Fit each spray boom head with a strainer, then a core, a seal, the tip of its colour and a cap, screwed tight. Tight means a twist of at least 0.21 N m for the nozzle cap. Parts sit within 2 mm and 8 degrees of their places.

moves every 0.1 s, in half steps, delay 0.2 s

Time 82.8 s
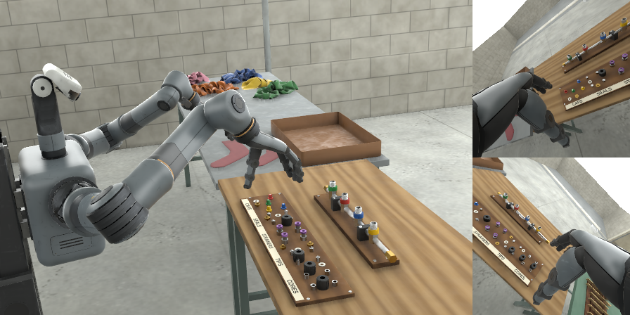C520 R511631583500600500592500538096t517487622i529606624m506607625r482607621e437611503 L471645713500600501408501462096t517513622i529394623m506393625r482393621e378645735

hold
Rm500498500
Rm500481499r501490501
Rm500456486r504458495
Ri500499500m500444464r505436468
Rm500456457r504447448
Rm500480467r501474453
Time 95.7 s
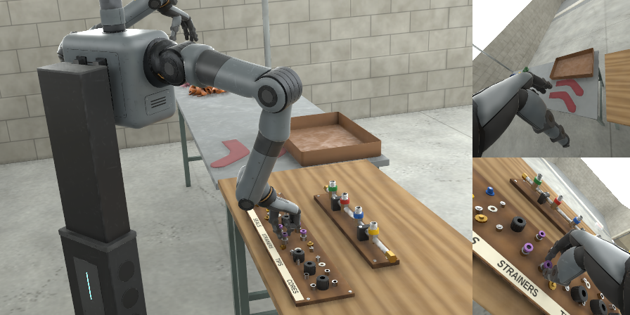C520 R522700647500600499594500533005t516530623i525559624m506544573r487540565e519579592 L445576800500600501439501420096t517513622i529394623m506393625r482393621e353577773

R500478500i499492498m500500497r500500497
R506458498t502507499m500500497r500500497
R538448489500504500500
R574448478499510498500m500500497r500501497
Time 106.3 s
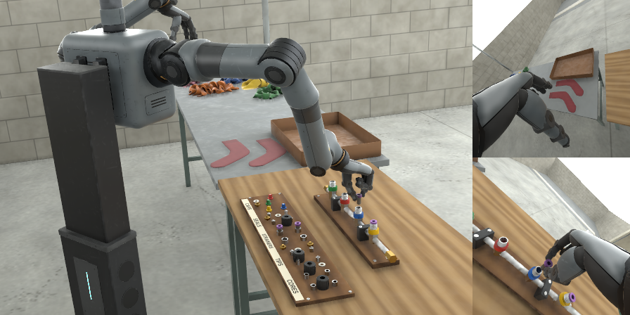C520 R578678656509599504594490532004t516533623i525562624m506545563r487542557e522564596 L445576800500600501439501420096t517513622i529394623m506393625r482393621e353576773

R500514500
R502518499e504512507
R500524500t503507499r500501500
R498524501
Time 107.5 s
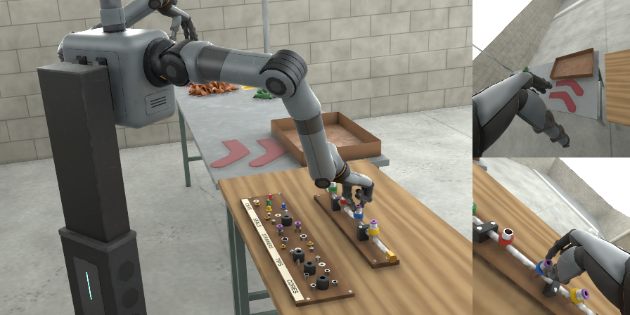C520 R577686656507600507594491532004t517533624i525562625m506545563r486543557e523571597 L445576800500600501439501420096t517513622i529394623m506393625r482393621e353576773

Rt500498500i500501500
Rt500497500i500502500
Rt500496500i500503500
Ri500504500
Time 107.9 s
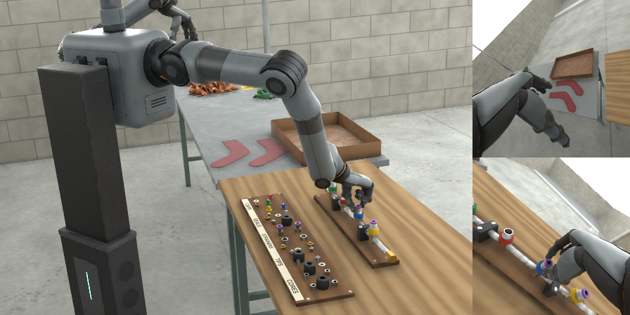C520 R577687656507600507594491532007t517531624i525565625m506545563r486543557e523571597 L445576800500600501439501420096t517513622i529394623m506393625r482393621e353576773

Ri500502500
Rt500497500m500499505r500498504
Ri500499500m500500506r500499505
R501498502m500501507r500499505
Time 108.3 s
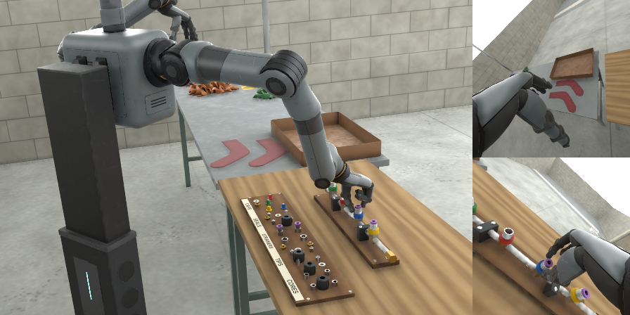C520 R577687656507600507594492532012t517527624i525568625m506545563r486543557e523571597 L445576800500600501439501420096t517513622i529394623m506393625r482393621e353576773

R500496500m500500506r500499506
R494482502500498500500m500499505
R483468504i500501500m500499504r500499504
R452480507497496502500
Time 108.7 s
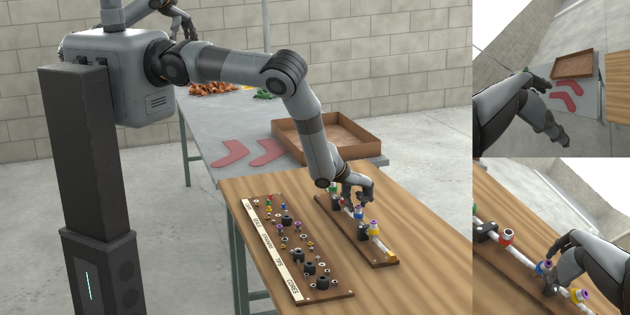C520 R577686656506600507594492532014t517525624i525567625m506545572r487541564e523571597 L445576800500600501439501420096t517513622i529394623m506393625r482393621e353576773

R416504514495492503500
R399520518495490503500
R397526517495488503500t500499500
R398530516494488506500
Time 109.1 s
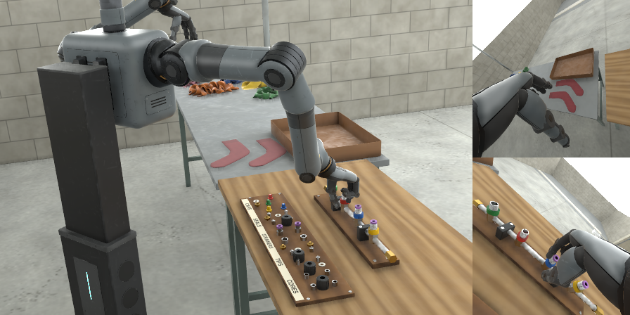C520 R564684659505600505593494536014t517525624i525568625m506544575r487540566e522566595 L445576800500600501439501420096t517513622i529394623m506393625r482393621e353576773

R404530517494490506500e502524503
R418530513496492505500e503530508
R434528512497494502500
R455526508498496501500
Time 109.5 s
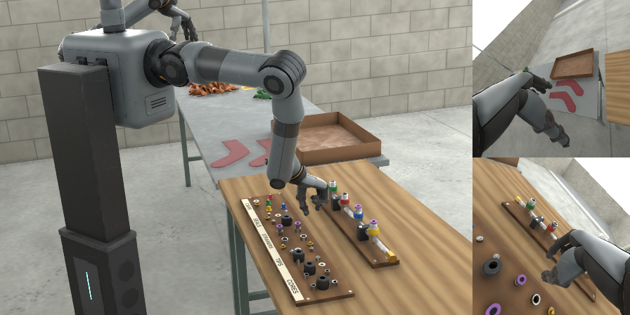C520 R542690662501600501590498544015t517524624i525568625m506544575r487540566e522571595 L445576800500600501439501420096t517513622i529394623m506393625r482393621e353577773

R476522504
R491512501499498503500
hold
R500498500500500500500
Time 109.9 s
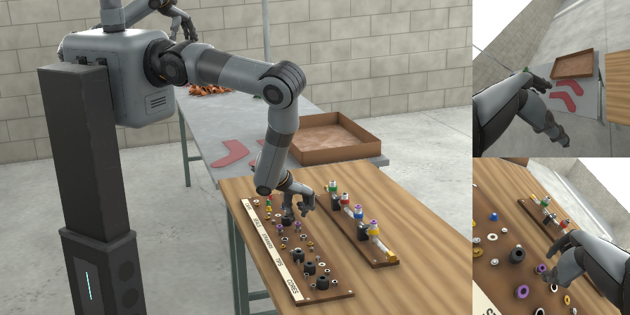C520 R533695664500600500589500546015t517524624i525568625m506544575r487540566e522577596 L445576800500600501439501420096t517513622i529394623m506393625r482393621e353577773

R500498500
hold
hold
R500512500
R500524500t500503500i500497500
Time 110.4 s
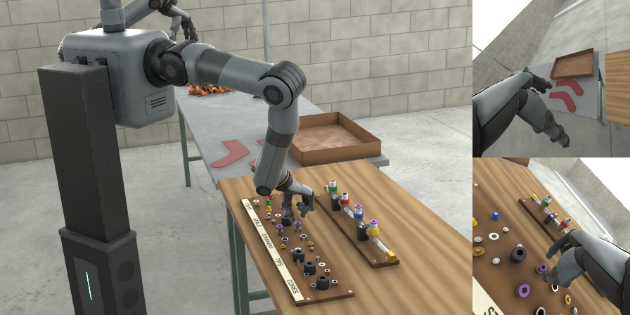C520 R533695664500600500588500547015t517524624i525568625m506544575r487540566e522577596 L445576800500600501439501420096t517513622i529394623m506393625r482393621e353577773

R500526500t500506500i500495500
R502520499
R500512500t500505500i500495500
Rt500504500i500495500
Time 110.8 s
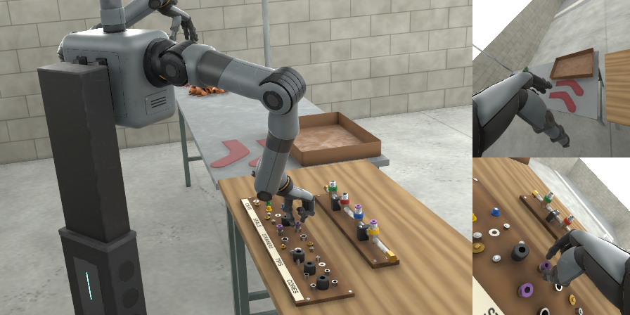C520 R533699664500600500588500547010t517528624i525565625m506544575r487540566e522581597 L445576800500600501439501420096t517513622i529394623m506393625r482393621e353577773

Rt500499500i500495500
Rt500503499i500497499
Rt501507498i500494498m500500497r500500498
Rt501510497i500494497r500500497
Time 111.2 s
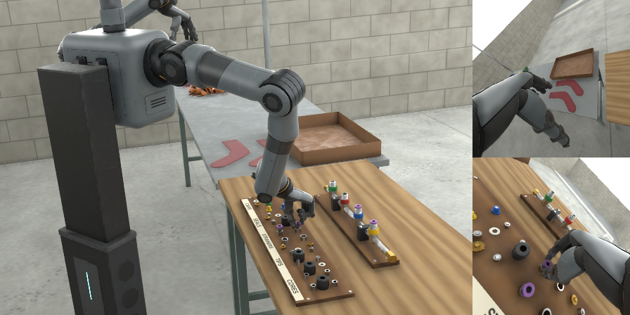C520 R533700664500600500588500547007t517529624i525561625m506544575r487540566e521582597 L445576800500600501439501420096t517513622i529394623m506393625r482393621e353577773

Rt501510498i499493498m500500497
Rm500500497r500500497
R499496498t502508498m500500497r500500497
R500478500i499492497m500500497
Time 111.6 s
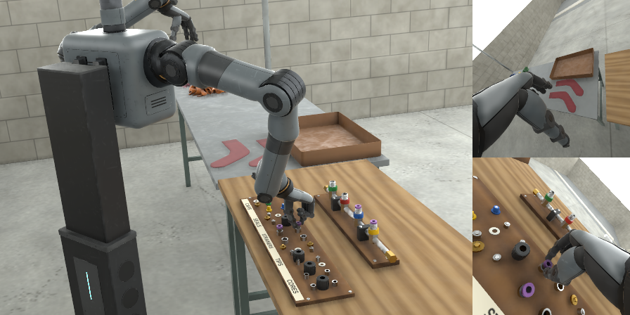C520 R533700664500600500588500547004t516532623i525561625m506544572r487540564e521582597 L445576800500600501439501420096t517513622i529394623m506393625r482393621e353577773

R505460504m500500497r500500497
R529450515
R555444526502502499500m500500497r500501497
R578446539503500498500
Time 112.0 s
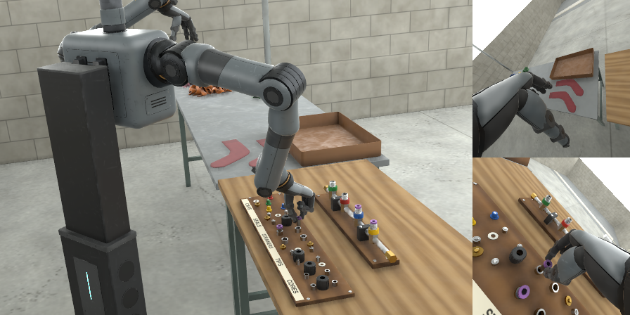C520 R534695664500600500588500547004t516532623i525561625m506544568r487540560e522578596 L445576800500600501439501420096t517513622i529394623m506393625r482393621e353577773

R593454547503500498500t503508498m500500497r500501498
R598456548503500498500e514480522
R596458547503500498500
R585464542m500501499r500501499
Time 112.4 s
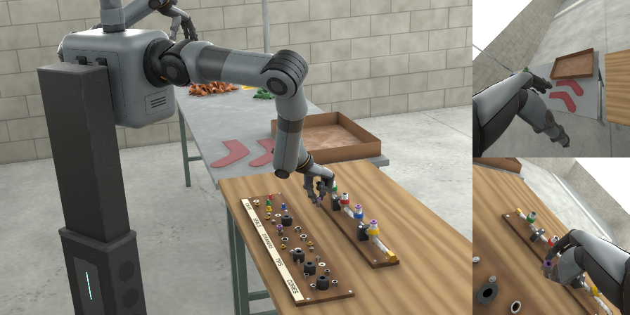C520 R552684673501600502589498546004t516532623i525561625m506544565r487541558e524571598 L445576800500600501439501420096t517513622i529394623m506393625r482393621e353577773

R569474536503500498500
R550488525
R531500515
R514504507
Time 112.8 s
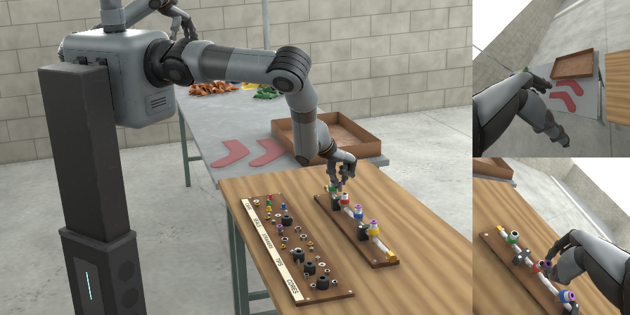C520 R570677682502600505588496546004t516532623i525561625m506545563r486542557e526570603 L445576800500600501439501420096t517513622i529394623m506393625r482393621e353577773

hold
hold
hold
hold
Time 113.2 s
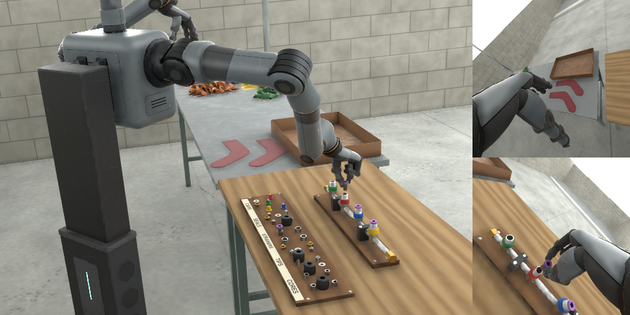C520 R573677684502600505588496546005t516532623i525561625m506545563r486542557e527572605 L445576800500600501439501420096t517513622i529394623m506393625r482393621e353577773

hold
R497510499
R497522499
R497526499
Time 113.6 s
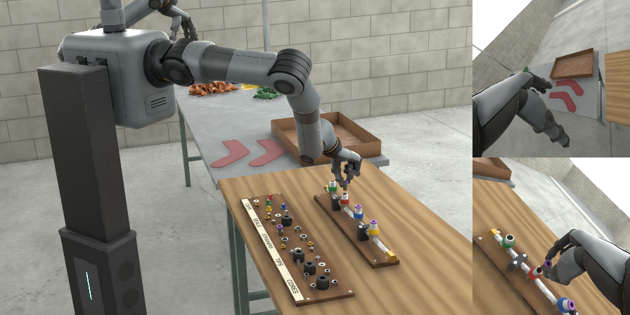C520 R573677683503600505588496546005t516532623i525561625m506545563r486542557e527572605 L445576800500600501439501420096t517513622i529394623m506393625r482393621e353577773

R500526500
R500528500
R500528500
R498518501
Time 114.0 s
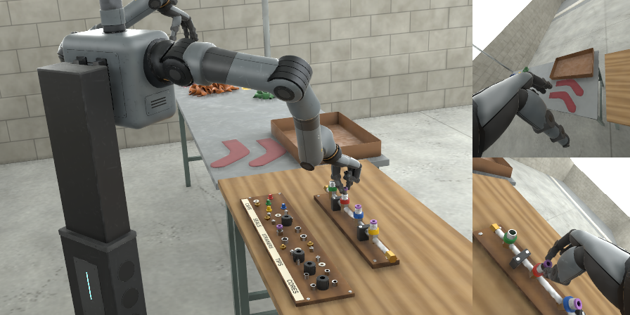C520 R572683683502600505588496546005t516532623i525561625m506545563r486542557e527576606 L445576800500600501439501420096t517513622i529394623m506393625r482393621e353577773

R500506500
hold
hold
hold
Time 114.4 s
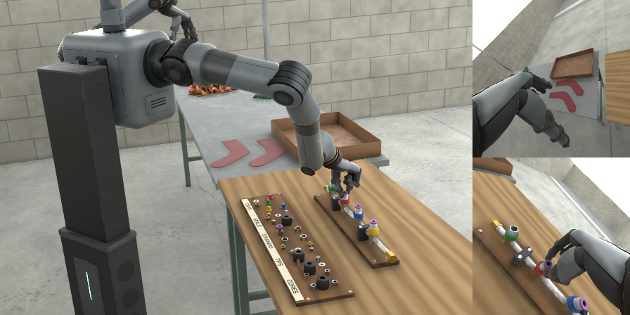C520 R572686683503600505588495546004t516532623i525560624m506545563r486542557e527579606 L445575800500600501439501420096t517513622i529394623m506393625r482393621e353577773

Rt502504499i500496499
Rt500501500i500501500
Rt500499500
Rt500498500i500502500
Rt500498500i500502500
Rt500497500i500503500
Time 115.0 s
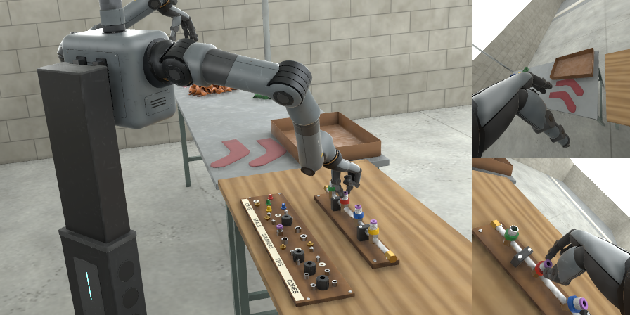C520 R572686683503600505588495546006t516531623i525562625m506545563r486542557e527580606 L445576800500600501439501420096t517513622i529394623m506393625r482393621e353577773

Rt500496500i500504500
Ri500503500m500499502r500499502
Rt501498500m500500506r500499505
Rt501499500i500501500m500500506r500499505
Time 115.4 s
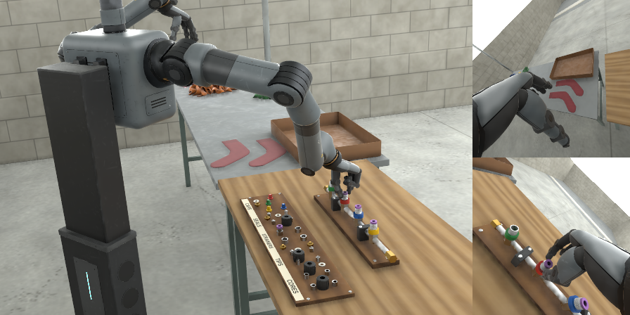C520 R572687683502600505588496546011t516528623i525565625m506545563r486542557e527580606 L445576800500600501439501420096t517513622i529394623m506393625r482393621e353577773

Rm500500506r500499506
R500498500m500500505r500499505
R500486500m500499505r500499504
R497464499r500500503
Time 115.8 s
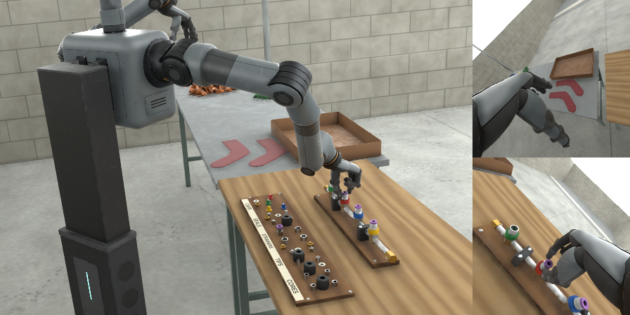C520 R572687683503600505588496546014t517526623i525567625m506545570r487541562e527580606 L445575800500600501439501420096t517513622i529394623m506393625r482393621e353577773

R476456489e499454484
R440466475498500501500m500500501
R414490463t500499500i500501500
R402514459498498501500
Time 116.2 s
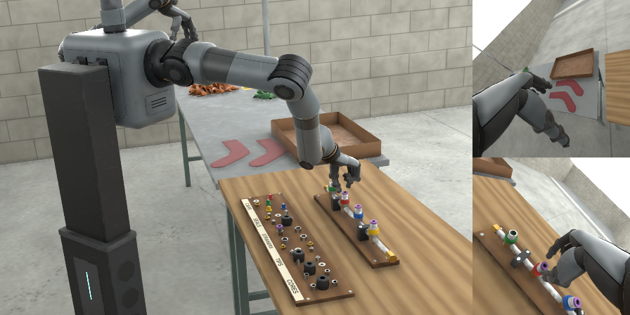C520 R570681683503600505588496546013t517525623i525567625m506544574r487540566e527574604 L445576800500600501439501420096t517513622i529394623m506393625r482393621e353577773

R398528457497498502500
R399534456497498502500
R401536458497498502500
R400534460497498502500
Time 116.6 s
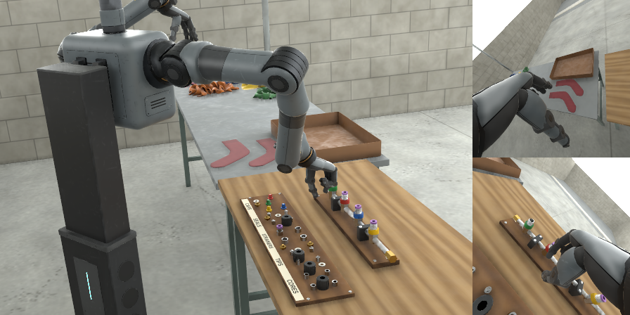C520 R550682674502600503588497547014t517525623i525568625m506544575r487540567e524570598 L445575800500600501439501420096t517513622i529394623m506393625r482393621e353577773

R408532462e493522493
R422532468498498501500
R443530475
R465528483
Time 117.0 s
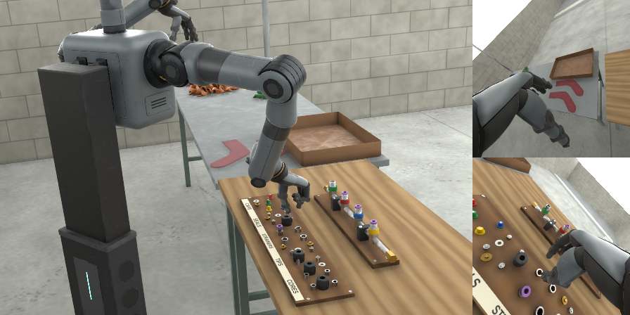C520 R528689664501600501588499548015t517525623i525568625m506544575r487540567e522574595 L445575800500600501439501420096t517513622i529394623m506393625r482393621e353577773

R483520492498500501500
R494508499498500501500
R498502501
hold
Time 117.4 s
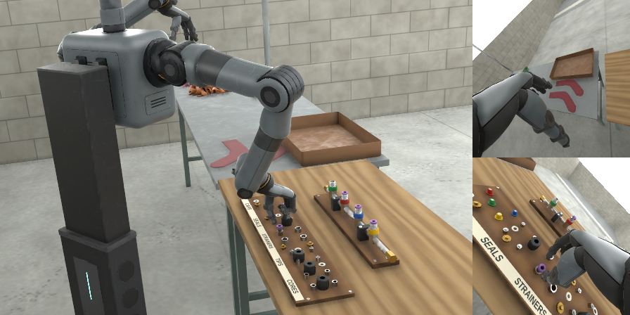C520 R519695660501600500587499549015t517525623i525568625m506544575r487540567e520579594 L445576800500600501439501420096t517513622i529394623m506393625r482393621e353577773

hold
hold
hold
R502512499
R502522499t500503500i500498500
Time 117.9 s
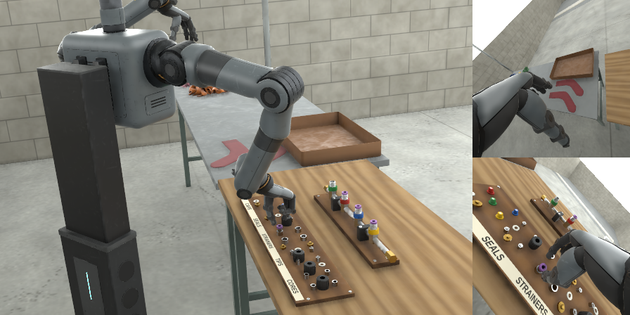C520 R519695661500600500587500549015t517525623i525568625m506544575r487540567e520580594 L445575800500600501439501420096t517513622i529394623m506393625r482393621e353576773

R500524500t500505500i500496500
R500520500
R500512500t500504500i500496500
Rt500504500i500496500
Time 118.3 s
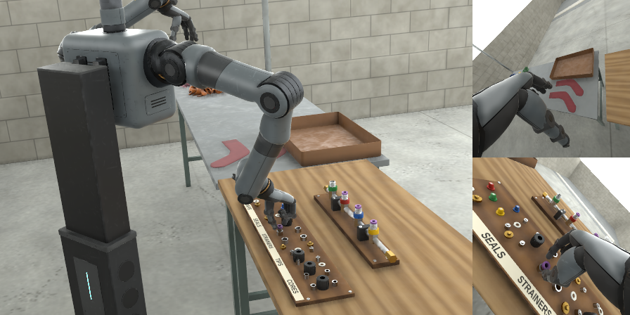C520 R519699661500600500587500549010t517528623i525566625m506544575r487540567e520583595 L445576800500600501439501420096t517513622i529394623m506393625r482393621e353576773

Ri500496500
Rt500499500i500498500
Rt501503499i500497499m500500499r500500499
Rt501507498i500494498m500500497r500500497
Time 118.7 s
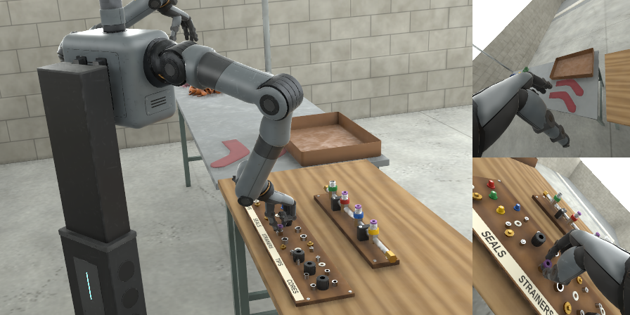C520 R519700661500600500587500549006t517531624i525563625m506544575r487540567e520584595 L445576800500600501439501420096t517513622i529394623m506393625r482393621e353576773

Rt501508498
Rt501508498i500494498m500500497r500500497
R500496500m500500497r500500497
R500480500i499493498m500500497r500500497
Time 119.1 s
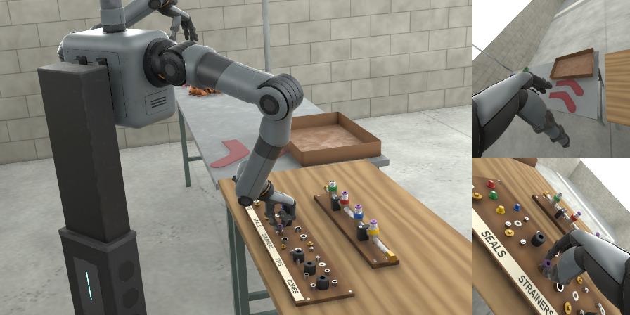C520 R519700661500600500587500549004t517531623i525561625m506544572r487541564e520584595 L445576800500600501439501420096t517513622i529394623m506393625r482393621e353577773

R504462502m500500497r500500497
R521454522m500500497r500500497
R542452546502500499500
R562458565m500500497r500501497
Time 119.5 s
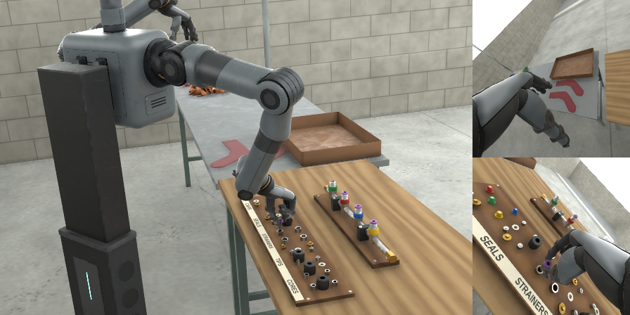C520 R520695661500600500587500549004t516532623i525561625m506544569r487541560e520581594 L445575800500600501439501420096t517513622i529394623m506393625r482393621e353576773

R573466574502500499500e519492528
R578470578503500498500e520498535
R577472581503500498500m500501498r500501499e519506536
R577470581502500496500e517512537
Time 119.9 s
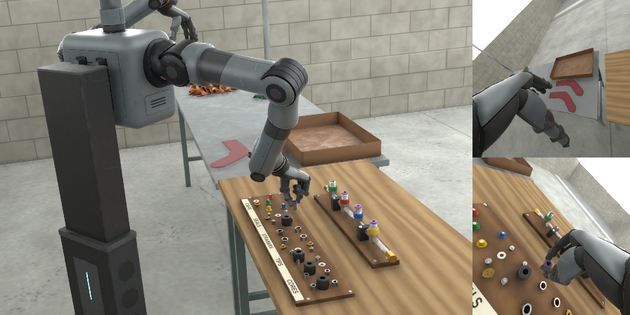C520 R534686676501600501587498549004t516532623i525561625m506544566r487541557e523576598 L445576800500600501439501420096t517513622i529394623m506393625r482393621e353577773

R576470579502500496500e517512541
R578470578503500498500e517512544
R575472578503500498500e516512547
R565478567502500496500
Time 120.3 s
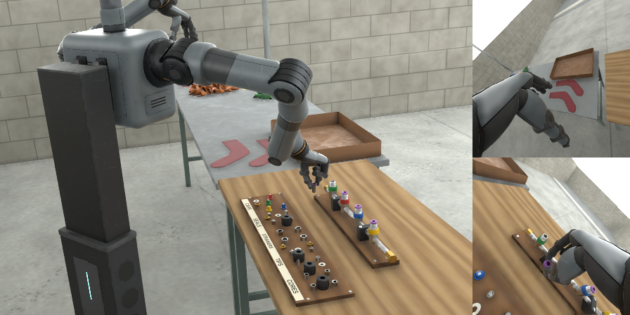C520 R551680694503600503587496549005t516532623i525561625m506545564r486542557e527578607 L445575800500600501439501420096t517513622i529394623m506393625r482393621e353576773

R553486556502500496500
R538498540
R524506522502500499500
R510506508
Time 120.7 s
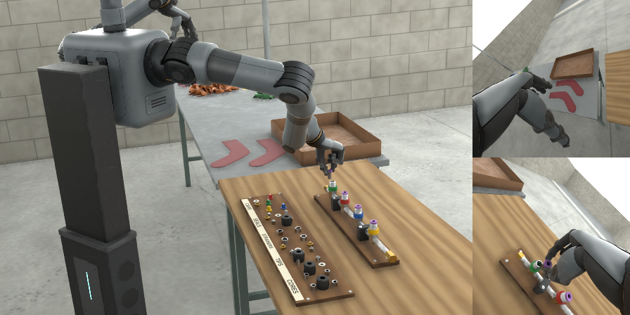C520 R565676708505600505587494549005t516532623i525561625m506545564r486542557e530581616 L445576800500600501439501420096t517513622i529394623m506393625r482393621e353576773

hold
hold
hold
hold
R500510500
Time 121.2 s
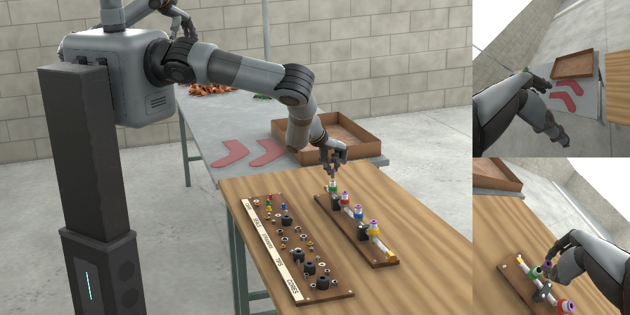C520 R567677710505600505587493549005t516532623i525561625m506545564r486542557e530583619 L445575800500600501439501420096t517513622i529394623m506393625r482393621e353576773

R497520499
R497526499
R499526498
R500528500
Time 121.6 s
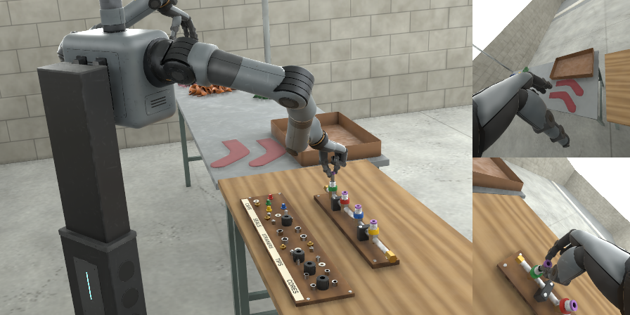C520 R567680710505600505587493549005t516532623i525561625m506545564r486542557e530585619 L445576800500600501439501420096t517513622i529394623m506393625r482393621e353576773

R500528500
R500518500
hold
hold
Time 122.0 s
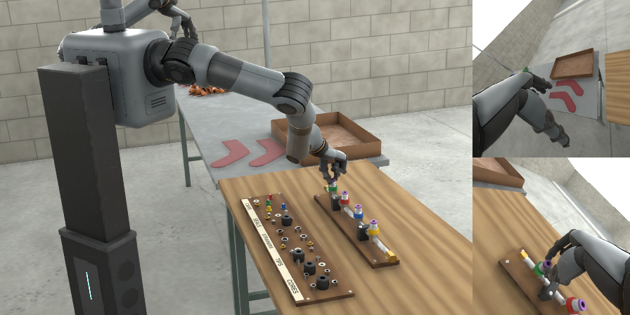C520 R567686710505600505587493549005t516532623i525561625m506545564r486542557e529589621 L445576800500600501439501420096t517513622i529394623m506393625r482393621e353576773

Rt502505499i500495499
Rt501502500i500498500
Rt500499500i500501500
Rt500499500
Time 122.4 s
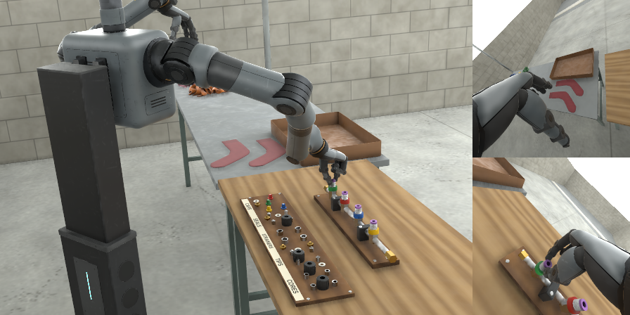C520 R567686710505600505587493549005t516532623i525561625m506545564r486542557e529590621 L445576800500600501439501420096t517513622i529394623m506393625r482393621e353576773

Rt500498500i500502500
Rt500498500i500502500
Rt500496500i500504500
Rm500499502r500499502
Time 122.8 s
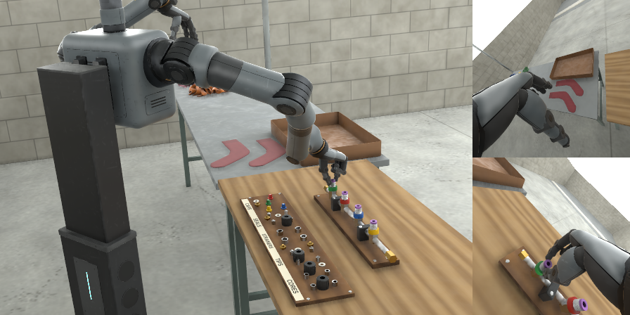C520 R567686710505600505587493549008t516530623i525563625m506545564r486542557e529590621 L445576800500600501439501420096t517513622i529394623m506393625r482393621e353576773

Rm500500506r500499505
Rm500498507r500499505
Rt501499500i500501500m500499507r500499506
Rm500500505r500499505
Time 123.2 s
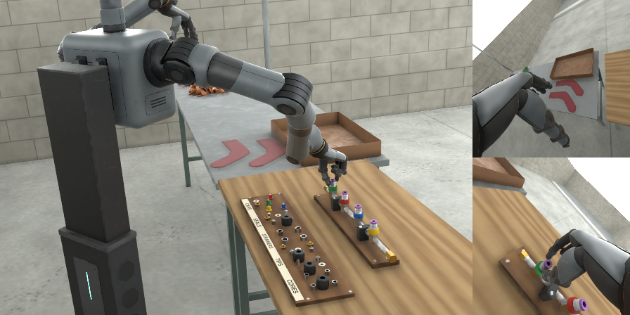C520 R567686710505600505587493549012t516526623i525567625m506544567r487541560e529590621 L445576800500600501439501420096t517513622i529394623m506393625r482393621e353576773

R497496499m500501504r500499504
R491480501500498500500r500500503
R478468503500494500500e507474493
R441482505498486501500
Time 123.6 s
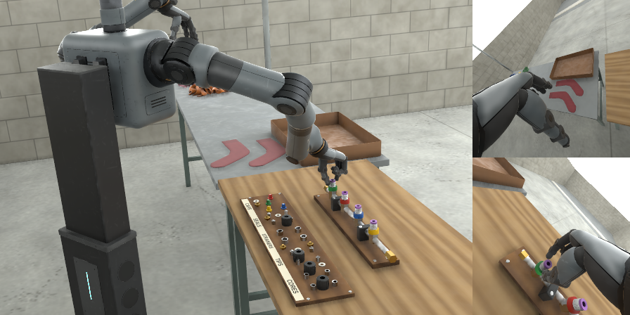C520 R566685710505600505587493549013t517526623i525567625m506544574r487540566e529590621 L445576800500600501439501420096t517513622i529394623m506393625r482393621e353576773

R406506506496476501500t500499500
R388524508496472501500
R385530511497472502500e494520502
R385532511497470502500e494524509
